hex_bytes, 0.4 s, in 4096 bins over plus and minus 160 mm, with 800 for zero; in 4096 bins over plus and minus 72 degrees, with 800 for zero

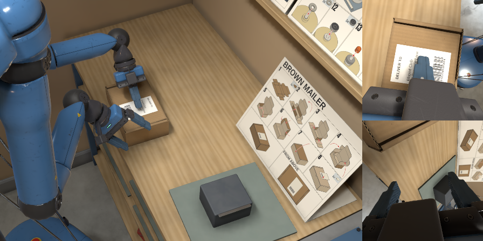R -133 1127 927, 69 72 5, 69 -68 23, 94. L -138 1161 1094, 27 81 -51, -93 7 -37, 0. Base. Camera 1255, 0 75 66, 100 -1 0

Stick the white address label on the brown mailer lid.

8008008008008008000007D99A4821800800800FF88057FF800
